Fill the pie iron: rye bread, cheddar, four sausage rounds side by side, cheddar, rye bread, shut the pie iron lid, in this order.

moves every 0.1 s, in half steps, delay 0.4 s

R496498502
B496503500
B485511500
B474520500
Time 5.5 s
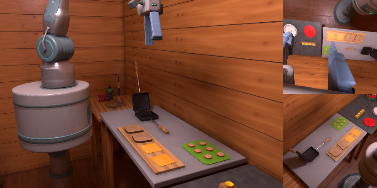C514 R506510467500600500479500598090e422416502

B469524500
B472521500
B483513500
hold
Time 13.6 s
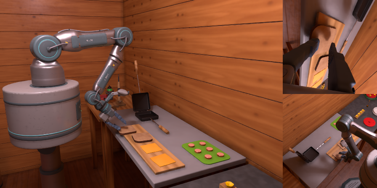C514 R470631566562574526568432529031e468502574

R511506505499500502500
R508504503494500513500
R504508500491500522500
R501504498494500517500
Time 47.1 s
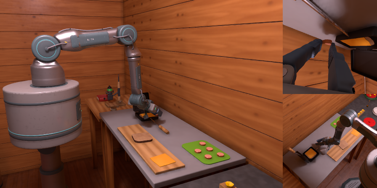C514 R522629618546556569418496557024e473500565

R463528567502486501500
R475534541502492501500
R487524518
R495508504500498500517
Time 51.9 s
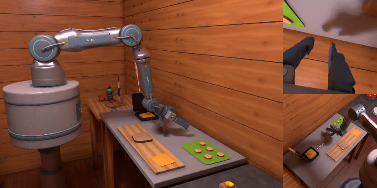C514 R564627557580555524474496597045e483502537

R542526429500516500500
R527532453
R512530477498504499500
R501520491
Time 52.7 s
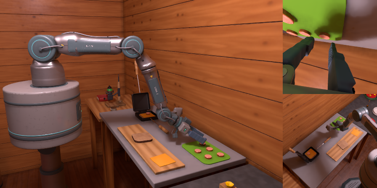C514 R581636531583555506496496600045e485515525

hold
hold
R498496503
hold
R498496503
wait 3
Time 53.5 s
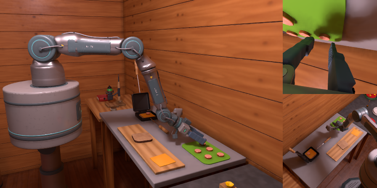C514 R581636531583555506496496600045e485515526

R504510498
R508522498
R507520500502500501500
R503506499
hold
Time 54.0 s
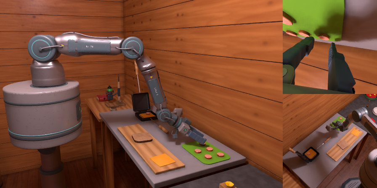C514 R581637531584555506496496600045e485516526

hold
R497498501500500500478
hold
hold
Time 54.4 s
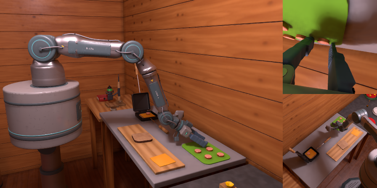C514 R583640531583555506496495600045e485520525

hold
hold
hold
hold
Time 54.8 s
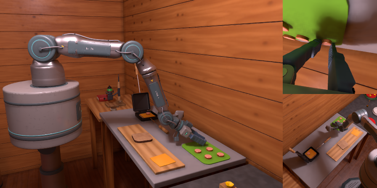C514 R583640531583555506496495600024e485520525

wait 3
R497496501
R497490501
R497484501
R499474502
R499468502
R497474501
R497486501
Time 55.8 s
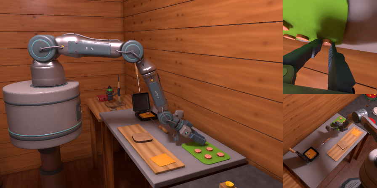C514 R582639531583555506496495600024e485518525

R498494499
hold
hold
hold
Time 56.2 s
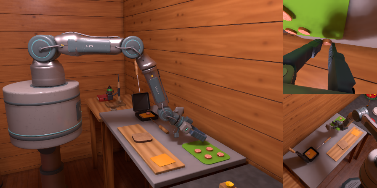C514 R583634531583555506496495600024e485514525

R478482524498496499500
R460468548498494499500
R446468572500488500500
R434480586500482500500
R431488592500478500500
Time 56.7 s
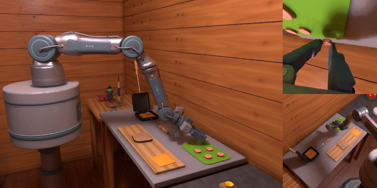C514 R582634531583555506496495600024e485512526

R430492593500474500500
R429496595500470500500
R429496595500468500500
R430496593502468501500
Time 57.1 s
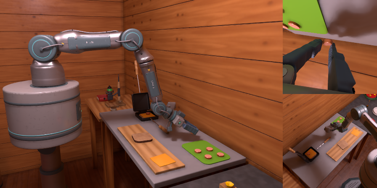C514 R570629548582555514485496599024e483504535

R427498594502466501500
R427498594500464500500
R427498594500464500500
R427498594502464501500
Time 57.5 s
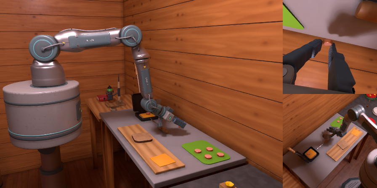C514 R555629568577555531465497593024e481501543

R426498593502464501500
R426496593501464498500
R426496593500464500500
R427498591502466501500
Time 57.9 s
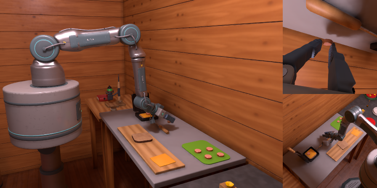C514 R540629588567556550442496582024e479500552

R428498589502468501500
R426500588500470500500
R426500588500472500500
R429508588502476501500
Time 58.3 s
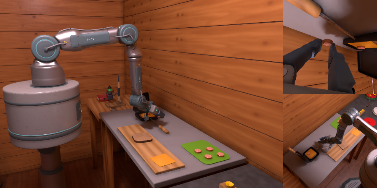C514 R524629608552556565423497564024e475499561

R433516581502480501500
R448528562500486500500
R464534539500490500500
R482526517
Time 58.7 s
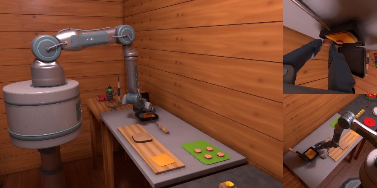C514 R509629628537556574412496547024e469501573

R493510503502500501517
R497500498500500500500
hold
R498498499
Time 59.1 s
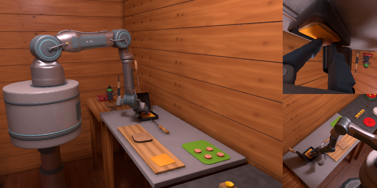C514 R499636641529556577408496538024e465507580

hold
hold
R498496499500500500505
R493496500
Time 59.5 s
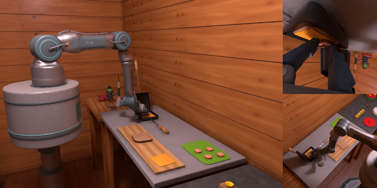C514 R499637641529556577408496538041e465508580

R490494501
R490484501
R494474499
R498472499
